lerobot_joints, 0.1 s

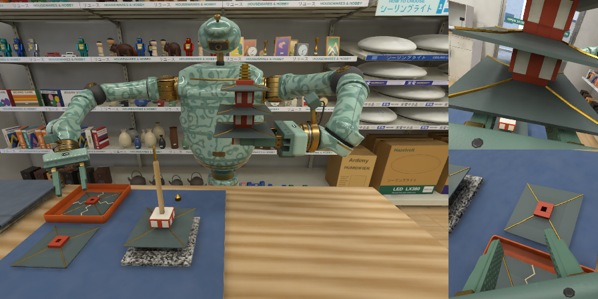R joints 91 77 -100 96 -76 34 -43, 559 -384 124, 59 44 -68, 59 -81 -1, 52. L joints 113 40 -127 74 -128 -72 84, 593 122 315, 9 -100 0, -100 -9 1, 45. Torso joints 310. Base. Camera 1048 128 459, -93 -11 -36, -11 99 0
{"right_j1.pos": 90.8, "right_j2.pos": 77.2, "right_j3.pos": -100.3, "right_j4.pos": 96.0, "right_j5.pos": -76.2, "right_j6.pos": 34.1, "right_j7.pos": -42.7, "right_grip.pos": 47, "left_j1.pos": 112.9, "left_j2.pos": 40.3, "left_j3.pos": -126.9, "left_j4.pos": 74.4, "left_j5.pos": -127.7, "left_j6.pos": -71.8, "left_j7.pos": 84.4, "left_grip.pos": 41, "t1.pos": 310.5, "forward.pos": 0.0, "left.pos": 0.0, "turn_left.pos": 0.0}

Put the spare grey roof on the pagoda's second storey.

{"right_j1.pos": 94.7, "right_j2.pos": 75.4, "right_j3.pos": -105.9, "right_j4.pos": 101.3, "right_j5.pos": -105.6, "right_j6.pos": 27.2, "right_j7.pos": -1.7, "right_grip.pos": 47, "left_j1.pos": 113.0, "left_j2.pos": 40.4, "left_j3.pos": -126.8, "left_j4.pos": 74.6, "left_j5.pos": -127.7, "left_j6.pos": -71.7, "left_j7.pos": 84.4, "left_grip.pos": 32, "t1.pos": 309.8, "forward.pos": 0.0, "left.pos": 0.1, "turn_left.pos": 0.0}
